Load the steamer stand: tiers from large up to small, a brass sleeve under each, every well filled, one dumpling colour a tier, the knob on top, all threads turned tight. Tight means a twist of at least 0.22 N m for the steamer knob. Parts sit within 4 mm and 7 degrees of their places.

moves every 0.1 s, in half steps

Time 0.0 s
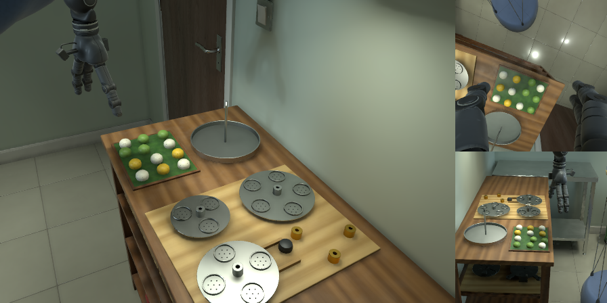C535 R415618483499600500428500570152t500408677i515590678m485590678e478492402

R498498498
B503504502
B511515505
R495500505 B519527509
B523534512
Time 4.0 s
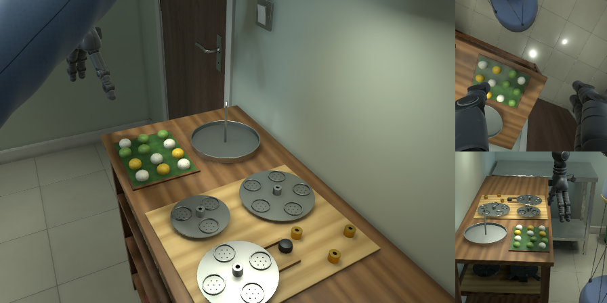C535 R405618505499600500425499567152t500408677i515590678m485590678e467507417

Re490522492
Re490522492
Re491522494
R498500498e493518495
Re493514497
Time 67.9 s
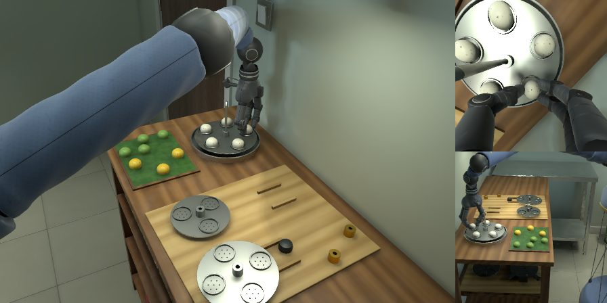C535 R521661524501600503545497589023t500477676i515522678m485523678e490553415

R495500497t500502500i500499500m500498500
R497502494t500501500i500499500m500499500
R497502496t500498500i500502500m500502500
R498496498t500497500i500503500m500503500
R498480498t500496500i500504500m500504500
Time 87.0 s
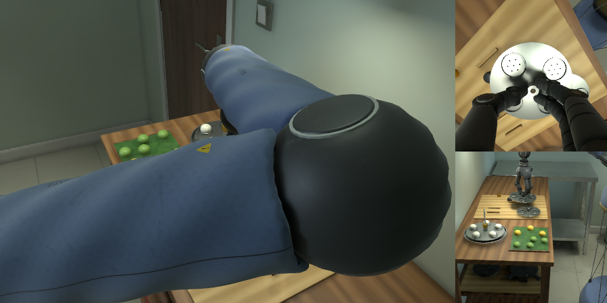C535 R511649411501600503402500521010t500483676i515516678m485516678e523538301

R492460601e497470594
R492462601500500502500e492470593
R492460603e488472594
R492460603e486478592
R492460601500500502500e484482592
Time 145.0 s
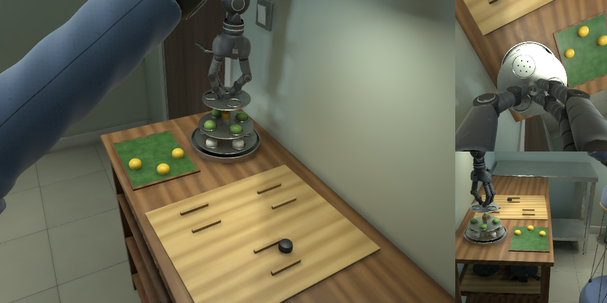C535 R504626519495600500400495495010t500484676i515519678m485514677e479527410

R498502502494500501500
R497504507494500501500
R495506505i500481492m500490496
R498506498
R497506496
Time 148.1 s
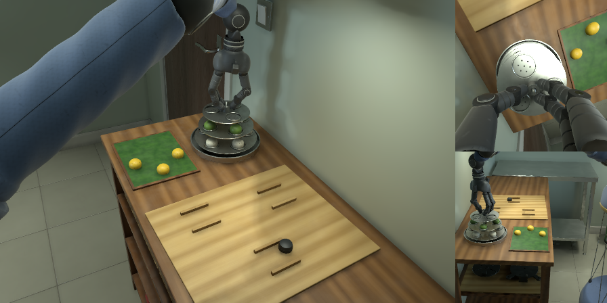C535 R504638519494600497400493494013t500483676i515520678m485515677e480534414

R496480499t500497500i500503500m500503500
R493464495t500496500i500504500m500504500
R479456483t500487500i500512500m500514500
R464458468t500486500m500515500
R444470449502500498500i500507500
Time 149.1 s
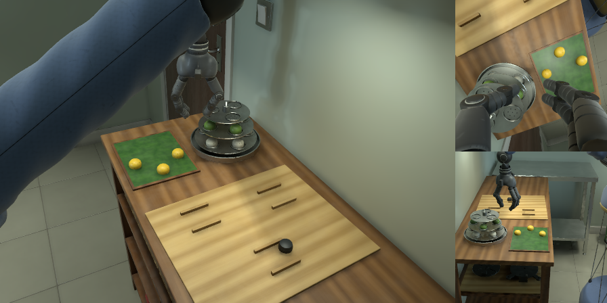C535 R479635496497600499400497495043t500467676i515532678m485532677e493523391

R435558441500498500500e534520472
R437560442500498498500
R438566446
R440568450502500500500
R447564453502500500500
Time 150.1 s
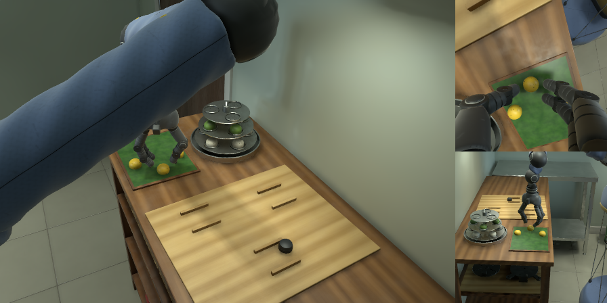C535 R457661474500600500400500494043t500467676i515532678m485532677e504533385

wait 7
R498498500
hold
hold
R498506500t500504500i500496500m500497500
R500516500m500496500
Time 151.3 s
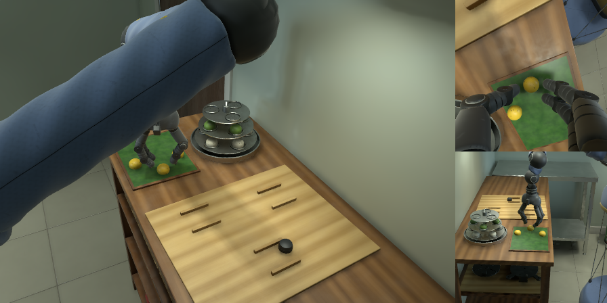C535 R457662475500600500400500494040t500468676i515531678m485531677e504534385

R500524500
R500524502m500499501
R498518500t500505499i500496499m500497500
R498512498t500501500i500499500m500500501
Rt500499500m500499500
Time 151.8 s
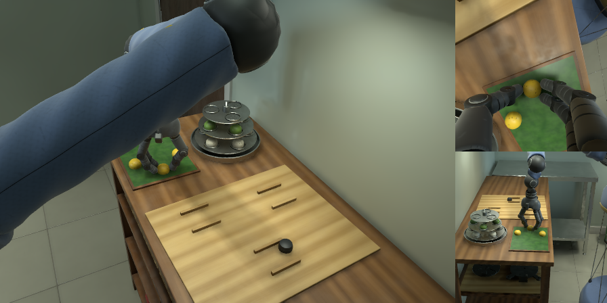C535 R458668475500600500400500494033t500473676i515527678m485528678e505538386

Ri500501501
R496498501
Ri500501500
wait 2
Rt500504500i500495500m500495500
hold
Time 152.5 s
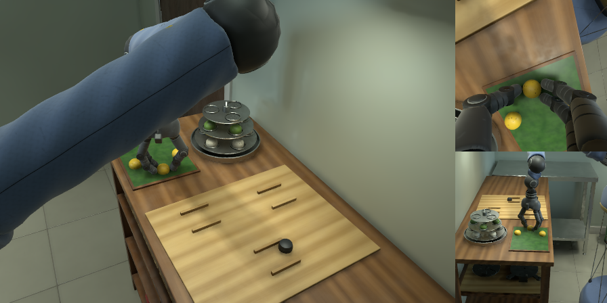C535 R457668475500600500400500494034t500471676i515527678m485527678e505538387

Ri500495500m500495500
Rt500499500i500499500m500495500
Rt500501500i500498500m500499500
Rt500504499i500496499m500498499
Rt500506499m500498499
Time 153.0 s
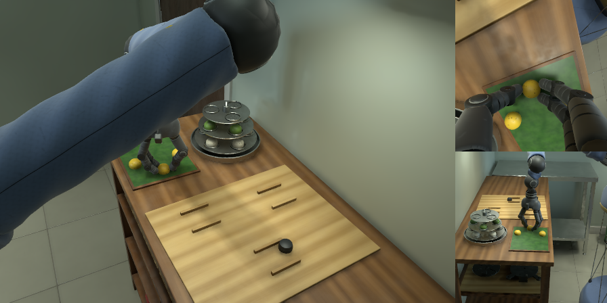C535 R457668475500600500400500494029t500473676i515524678m485523678e505538387

hold
Rt500505499i500496499m500496499
Rt500505499i500495499
R498488500
R500470502m500495499e493482495
R512450508500494500500
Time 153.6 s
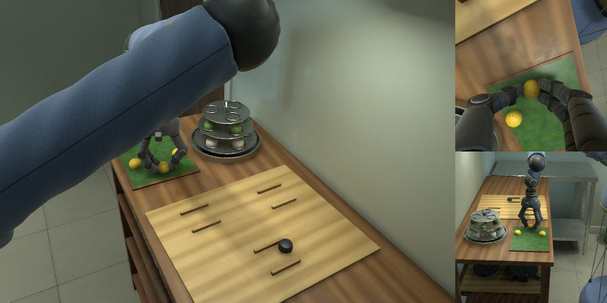C535 R458665475500600500400500494026t500474676i515523678m485523678e505536386

R530432521500486500500t500506498i500495499
R546424530498482500500
R556422539498480500500t500507498
R560426542498480500500i500495498m500495498e478464500
R565428543500480500500t500507498m500494498e474464505
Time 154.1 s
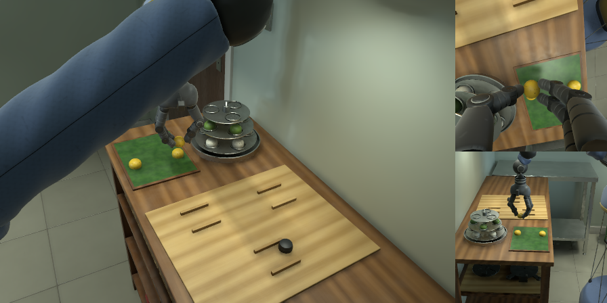C535 R471646484499600499402499478024t500475676i515522678m485522678e500526383

R565432545500478500500t500507498i500494498e472470513
R569438547500478500500e470476524
R574452552500478500500e469488534
R581464555500480500500e468498546
R583480554500480500500e467508555
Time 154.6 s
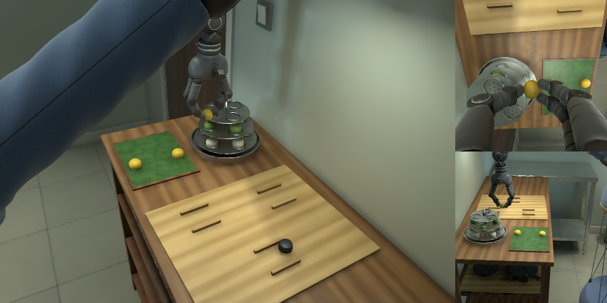C535 R492632498497600499409496459023t500476676i515521678m485522678e492520390

R581492555500480498500
R569506547500482498500
R549518534502486498500
R528526519502492498500
R509526506
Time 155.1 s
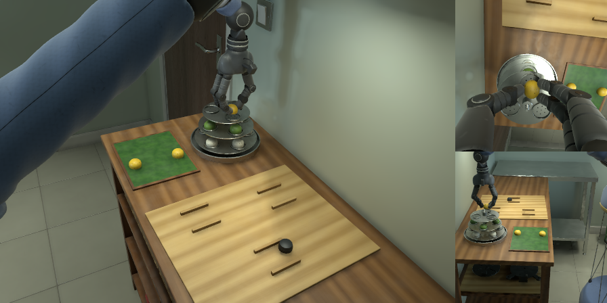C535 R509635509496600498416496446023t500476676i515521678m485521678e486525402

R500518500
hold
R496500499
hold
hold
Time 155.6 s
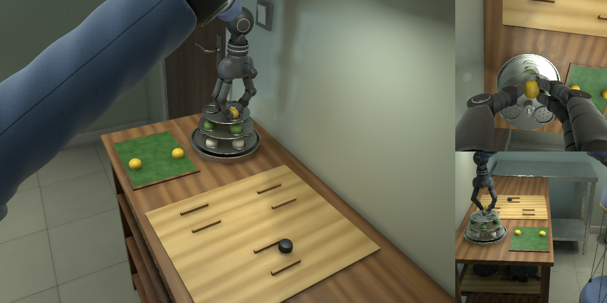C535 R509638509497600498416497446023t500476676i515521678m485521678e487527402

hold
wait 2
R495498497500498500500t500503499i500498499m500497499
R495500495t500499500i500499500m500499500
Rt500498500i500502500m500502500
R495494497500502500500t500497500i500503500m500503500
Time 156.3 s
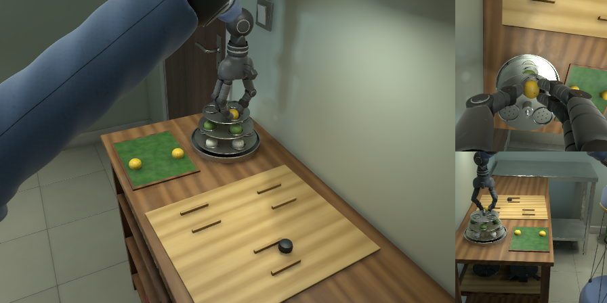C535 R509638508497600498417496445026t500474676i515522678m485522678e487527402

R496480499t500497500i500504500m500505500
R491464497t500493500i500509500m500509500
R474456492500506500500i500509500
R452458484500512500500t500495500m500506500
R430470474500518498500
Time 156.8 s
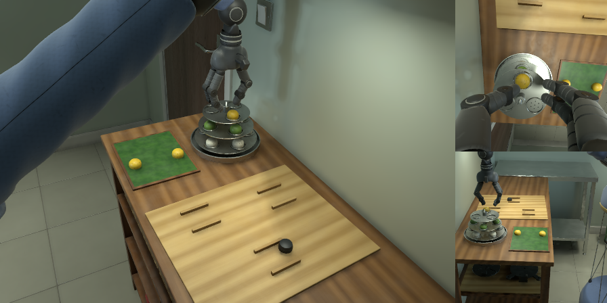C535 R502629506497600499413497451042t500467676i515532678m485532678e487522398

R411486467500524498500e513486469
R402502465500526500500e517494471
R402514465500526500500
R404528464500528500500
R407538466498528500500
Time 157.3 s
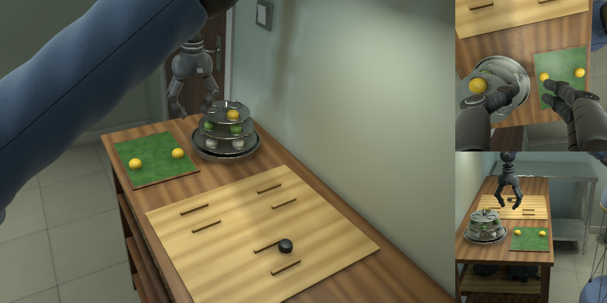C535 R476633496499600500403499475044t500466676i515532678m485532678e492520389

R411546467498526502500
R411550469500526502500e519530505
R413554469500526500500
R415554470500526500500
R415558470500526500500
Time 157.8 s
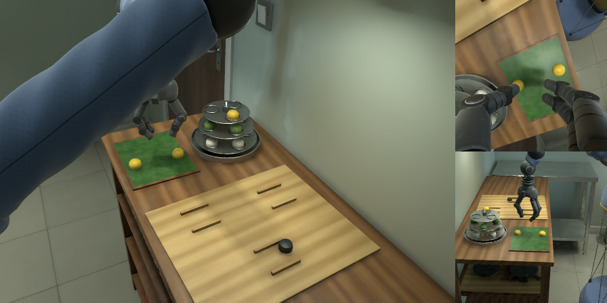C535 R453648487500600500400500500044t500466676i515532678m485532678e496528391

R419556470500526500500
R422552471500524500500e504536524
R430546474500522500500e498530525
R448532481500516500500
R466518490500510502500
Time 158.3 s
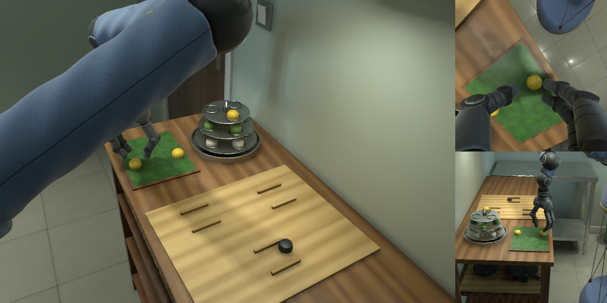C535 R436660480501600500402501519044t500466676i515532678m485532678e496536398

R483508495500506502500
hold
hold
hold
hold
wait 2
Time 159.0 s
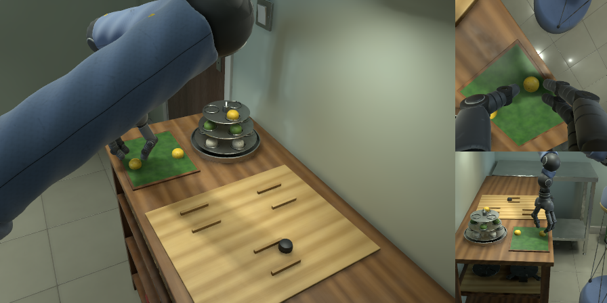C535 R435661480500600500402500521044t500466676i515532678m485532678e497537398

R498508500t500501500m500499500
R498516500t500504499i500497499m500497499
R498524500t500503500i500497500m500497500
R498524500t500501500i500499500m500499500
R498520500t500503500i500497500m500497500
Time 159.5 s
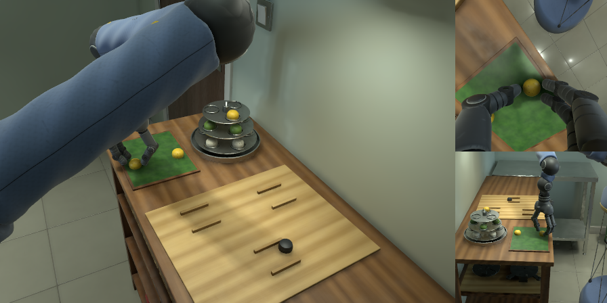C535 R435666480500600500402500521039t500469676i515530678m485530678e497540399

R496512501t500500501i500500501m500500501
R496506501t500503500i500498500m500498500
Rt500500501
hold
Ri500499500
Rt500505499i500496500m500496500
Rt500506499i500496500m500495500
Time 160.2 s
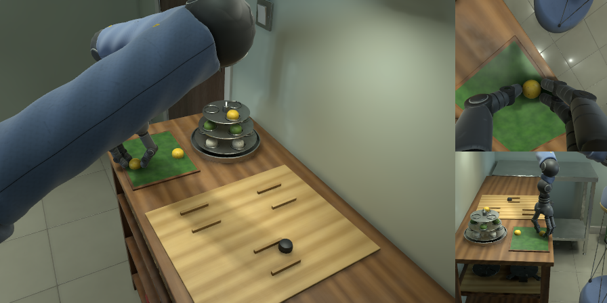C535 R435668480500600500402500521032t500472677i515527678m485527678e498542400

Rt500506499i500496500
Rt500500501i500499500m500499500
Rt500502499i500498499m500498499
Rt500506498i500496499m500496499
Rt500508497i500495498m500495498
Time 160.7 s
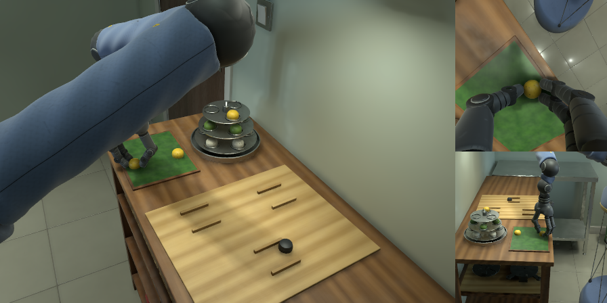C535 R435668480500600500402500521028t500475676i515525678m485525678e498542400

hold
R498494500i500495499m500494499
R500480500m500495499
R505464505500504500500e496478491
R523450516500516500500
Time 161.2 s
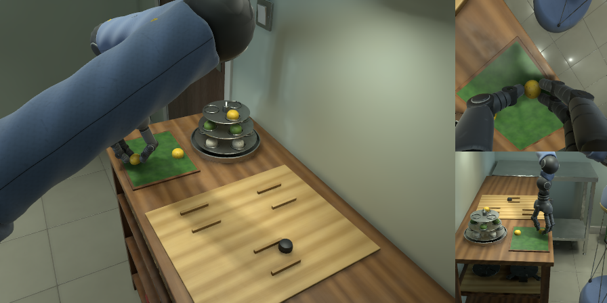C535 R437663481500600500403500524025t500476676i515524678m485524678e497539399

R544442531500528500500
R558444540500534500500
R565450543500536500500e492472489
R565452545500538502500e482458493
R565448547502538500500e485470497
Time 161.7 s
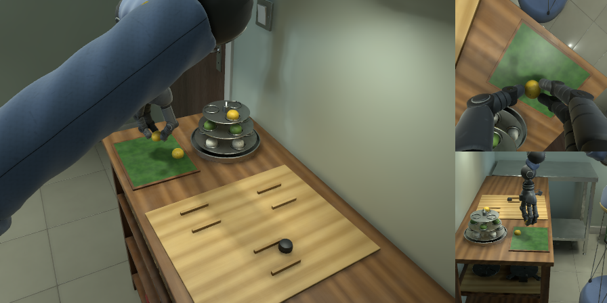C535 R454649493498600500416498554025t500477676i515523677m485524678e496531395

R565450545502536500500e492490501
R567450545502536500500e493496505
R567450545502536500500e481482509
R565454545502536500500e470472515
R565454547502536498500e474486523
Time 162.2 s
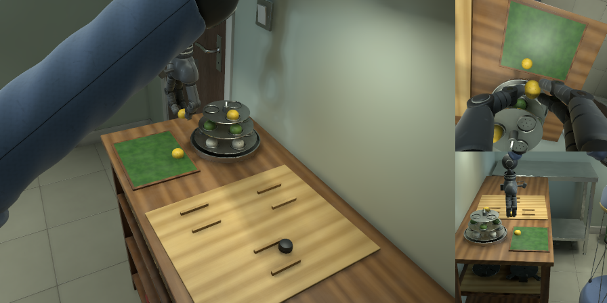C535 R473636506498600502440497580024t500477676i515523677m485524678e491525397

R570458548502536498500e481504528
R572474548502536500500e482518536
R570488548502534500500e483528540
R553506537502528500500e491534538
R533522525502520498500e499534529
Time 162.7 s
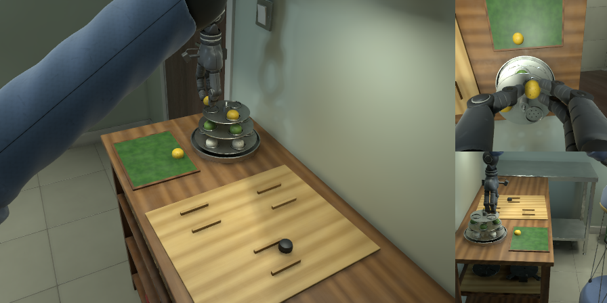C535 R491633518498600503467497594024t500477676i515523677m485524678e486529405

R514526512502510498500e503528518
R501520504t500505499i500496499m500495499
R496510499
hold
hold
hold
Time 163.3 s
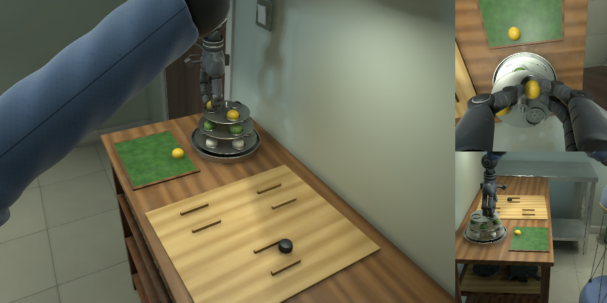C535 R492638519499600503469496595024t500477676i515523677m485523678e487533406

hold
Rt500506498i500496499m500494498
hold
hold
R496502501t500503499i500498499m500497499
R494504501500498500500t500499500i500501500m500501500
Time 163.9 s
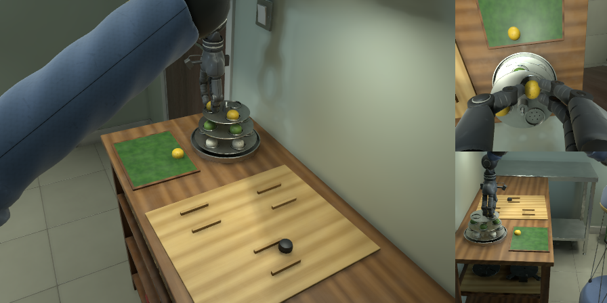C535 R492638519499600503469496595024t500477676i515523677m485523678e487533406

Rt500498500i500502500m500502500
R496494499500502500500t500497500i500503500m500503500
R496480499t500496500i500504500m500504500
R495464497t500492500i500508500m500507500
R486460488500496498500m500507500
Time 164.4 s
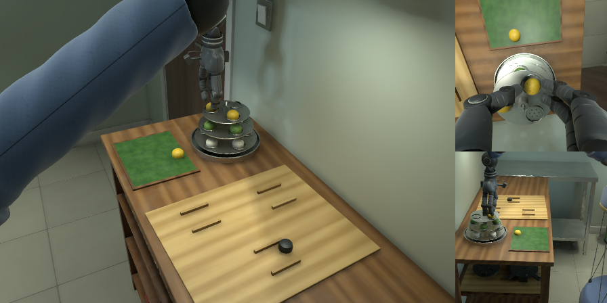C535 R491634519499600503469496595037t500470676i515529677m485529678e487531406

R472466479500490498500t500495500e487464486
R455492463498482500500e491458475
R442518449498476500500e509476470
R435542445498472498500
R435554445498468498500t500499500e533520478
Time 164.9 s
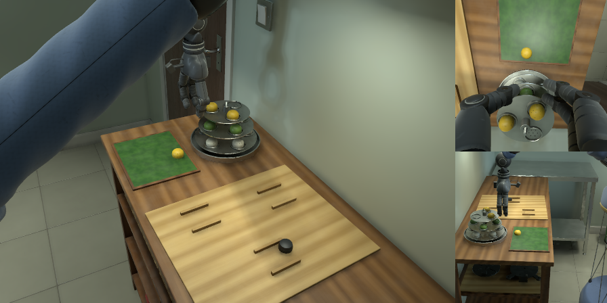C535 R477638506500600502450498586043t500467676i515532677m485533678e488523398

R438564446498468500500
R443570451498470500500
R453574462496472499500
R465574474496474499500
R479558485498480500500
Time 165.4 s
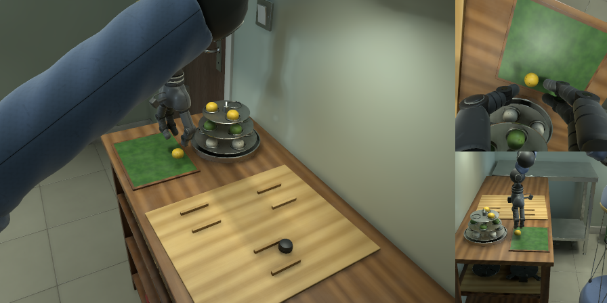C535 R466658496501600500428501570044t500466676i515532677m485533678e494530397

R491536494500488502500e505518507
R498514498500494500500e501508506
Re501506504
hold
hold
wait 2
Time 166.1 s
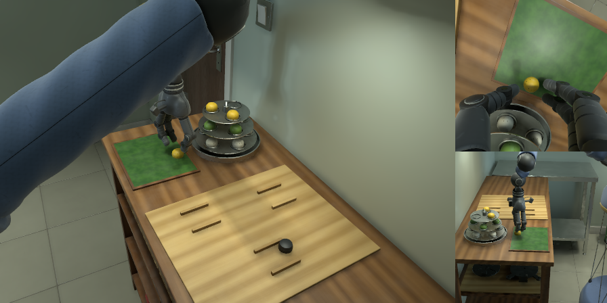C535 R465661495500600500426500567044t500466676i515532677m485533678e495532397

hold
R498506500t500504500i500496500m500496500
R498516500
R498524500t500504500m500496500
R500526500i500499500
R500520500i500499500
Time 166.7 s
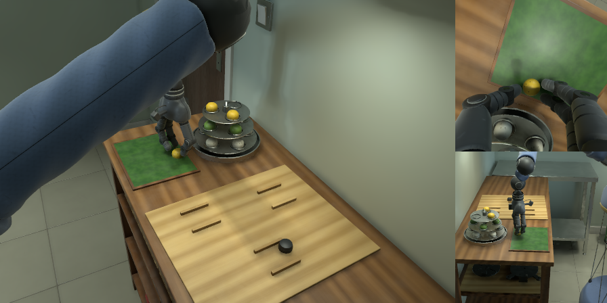C535 R466666495500600500426500567036t500470676i515529677m485529678e495536399

R498510500t500502500i500499500m500499500
R496504501t500500501
Rt500502500m500498500
Rt500499500m500500501
Ri500500501
Rt500503500i500498501m500497500
Rt500504500i500496500m500494499
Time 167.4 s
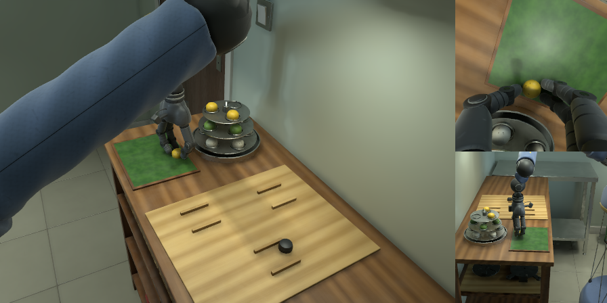C535 R466668495500600500426500567034t500471676i515528678m485527678e496537399

Rt500504500i500495500m500494500
Rt500505500i500495500m500495500
Rt500499500i500495500m500501500
Rt500503499i500499499m500498499
R498498498t500506498i500497498m500495498
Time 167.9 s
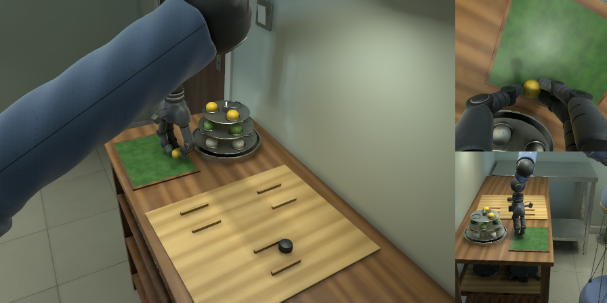C535 R466668495500600500426500567028t500473677i515523678m485524678e496537399

Ri500498499m500496499
Ri500497499m500496499
hold
R498494500i500496499m500495499
R498480500
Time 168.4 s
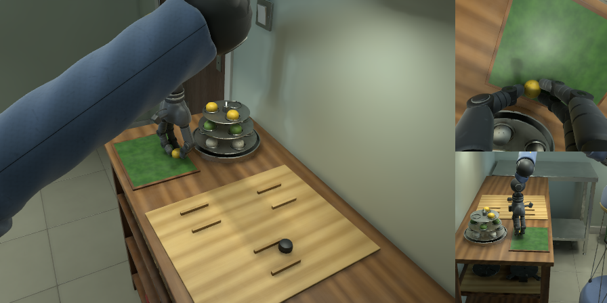C535 R466668495500600500426500567026t500475676i515524678m485523678e496537399

R501460504e493480493
R514434512e488468492
R528414521500500502500e484462493
R540408529e481464495
R545406535e474466503
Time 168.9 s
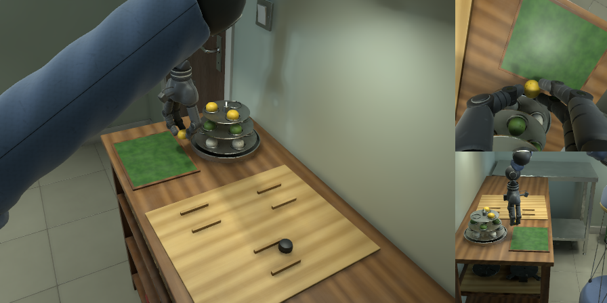C535 R472650500499600500426499567025t500475676i515523678m485522678e492527396

R550406540502500500500e471468509
R552410541e468472514
R557420545500500500500t500506498i500496499m500495498e460480527
R566430549500500500500e458492540
R573448556t500507498e459508552
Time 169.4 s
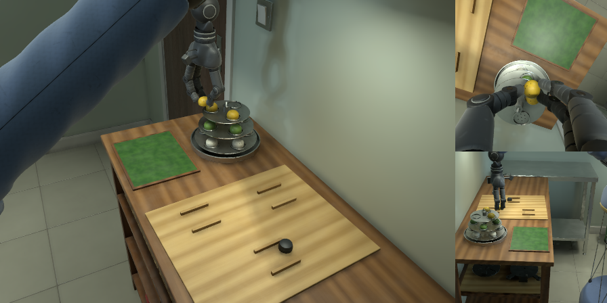C535 R488628512498600501425498567024t500476676i515522678m485522678e483520401

R580470561502500500500i500496499e457526567
R580496561m500495499e458546574
R573520554e463562578
R552544540502500498500e482566560
R529560523e502560536
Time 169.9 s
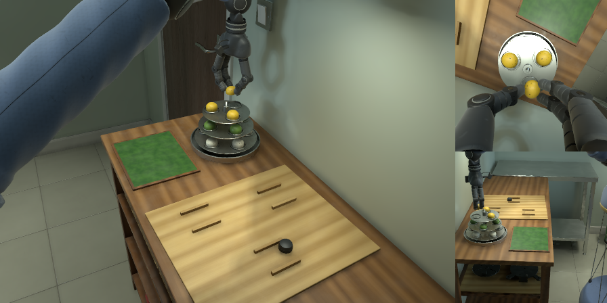C535 R508629527497600502425497567023t500477676i515522678m485522678e473531418

R512552508e509544519
R502534500
R496516499
R494504499
hold
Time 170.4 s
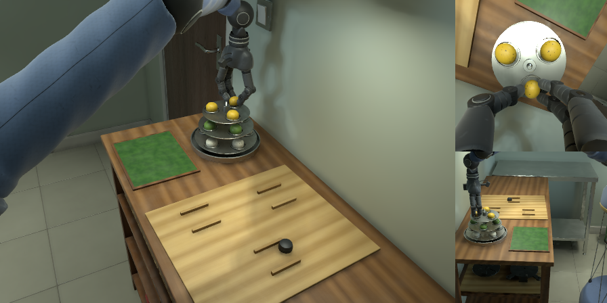C535 R510638529498600502425497567023t500477676i515522678m485522678e475536419

hold
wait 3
R498500498t500503499i500497499m500497499
R497502496500498500500t500501500i500499500m500499500
R495502497500500500500t500499500i500501500m500501500
R496496499t500497500i500503500m500503500
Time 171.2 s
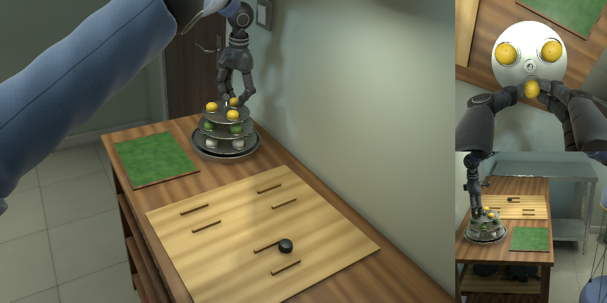C535 R510638528498600502425497566024t500476676i515523678m485522678e476536419

R498478498t500496500i500504500m500504500
R497460496t500493500i500508500m500508500
R500444480500490500500t500491500i500509500m500510500
R505442460500480500500
R514452432500472500500
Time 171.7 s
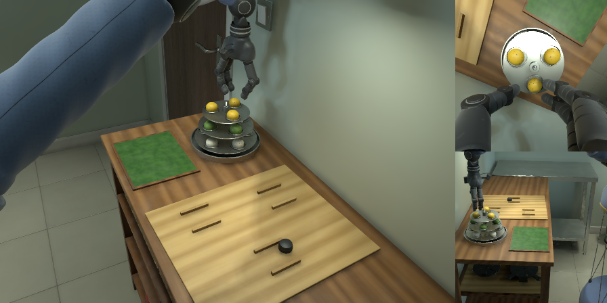C535 R511628524498600502421497561044t500466676i515532678m485533678e476528414

R518474409500466500500i500502500e550462426
R521492399500462500500e560472416
R522506398498462500500e556480417
R521514401498464500500e561498418
R519520403498464498500e559504418
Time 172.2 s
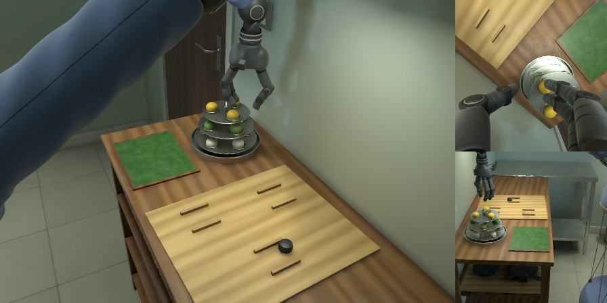C535 R518627498498600502405497530047t500465676i515534678m485534678e493519388

R521526401498462498500e551502420
R519526403498462500500e555514419
R519528403498464500500e553520419
R521532403498464500500e541512422
R520534405498462498500e541520422
